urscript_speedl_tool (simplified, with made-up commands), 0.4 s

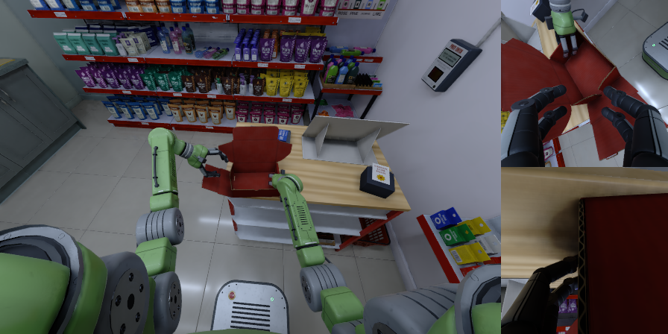R 142 738 508, -1 75 66, -100 -1 -1, 3, tips 19 -5 144, 18 14 143, -18 15 143, -18 -4 143. L -136 604 481, 68 73 11, -49 55 -68, 55, tips 18 36 146, 18 -35 147, -18 -36 147, -18 36 146. Base. Head 5 52. Camera 1625, 0 79 62, 100 0 0

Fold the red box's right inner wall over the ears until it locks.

right: speedl(in_tool([0.002, 0.000, -0.002, 0.09, 0.00, 0.09]), a=5)
right: rq_move(254)
right: set_thumb([0.000, 0.000, 0.000])
right: set_index([0.000, 0.000, 0.000])
right: set_middle([0.000, 0.000, 0.000])
right: set_ring([0.000, 0.000, 0.000])
left: speedl(in_tool([-0.130, 0.158, -0.129, 0.12, 0.16, -0.68]), a=5)
left: rq_move(143)
left: set_thumb([0.000, 0.000, 0.000])
left: set_index([0.000, 0.000, 0.000])
left: set_middle([0.000, 0.000, 0.000])
left: set_ring([0.000, 0.000, 0.000])
set_base([0.000, 0.000, 0.000])
set_head([0.00, 0.00])
